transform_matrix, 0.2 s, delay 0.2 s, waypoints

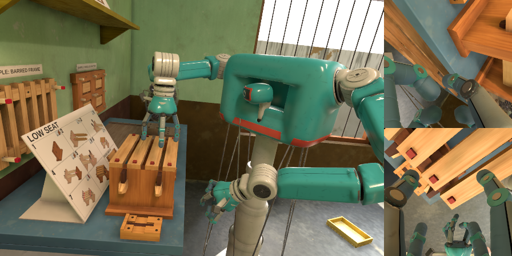R 499 -86 261, 1 1 -100, -86 51 -1, 84, tips 0 -51 129, 51 0 130, 0 47 130, -49 0 130. L 432 70 80, 20 -71 -68, 81 -27 52, 6, tips 0 0 123, 19 0 91, 0 -19 91, -19 0 91. Base. Camera 866 456 505, -64 -70 -31, -76 65 10
right matrix: -0.514 -0.857 0.013 0.499 -0.857 0.515 0.008 -0.086 -0.013 -0.007 -1.000 0.261; gripper: 0.084; thumb: 0.000 -0.051 0.129; index: 0.051 0.000 0.130; middle: 0.000 0.047 0.130; ring: -0.049 0.000 0.130
left matrix: 0.548 0.811 0.202 0.432 0.656 -0.268 -0.705 0.070 -0.518 0.520 -0.679 0.080; gripper: 0.006; thumb: 0.000 0.000 0.123; index: 0.019 0.000 0.091; middle: 0.000 -0.019 0.091; ring: -0.019 0.000 0.091
base: 0.000 0.000 0.000

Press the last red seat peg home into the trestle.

right matrix: -0.269 -0.963 0.011 0.521 -0.963 0.269 0.005 -0.157 -0.007 -0.009 -1.000 0.315; gripper: 0.126; thumb: 0.000 -0.073 0.123; index: 0.074 0.000 0.123; middle: 0.000 0.074 0.123; ring: -0.074 0.000 0.123
left matrix: 0.544 0.815 0.199 0.433 0.658 -0.268 -0.703 0.069 -0.520 0.514 -0.682 0.079; gripper: 0.005; thumb: 0.000 0.000 0.124; index: 0.019 0.000 0.092; middle: 0.000 -0.020 0.091; ring: -0.019 0.000 0.092
base: 0.000 0.000 -0.001
